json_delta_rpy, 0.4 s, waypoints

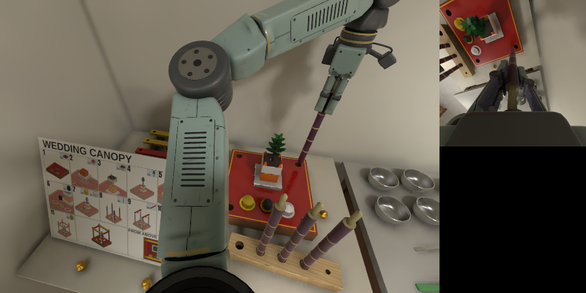R 595 -404 1072, 0 1 -100, 70 -71 -1, 18. Base. Head -14 44. Camera 236 -20 1346, 69 -18 -70, -25 -97 0

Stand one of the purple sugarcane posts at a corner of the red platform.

{"arm": {"position": {"x": 9.3, "y": -7.9, "z": -16.9}, "rotation": {"roll": -0.3, "pitch": -0.4, "yaw": -0.1}, "grip": 0.09}}
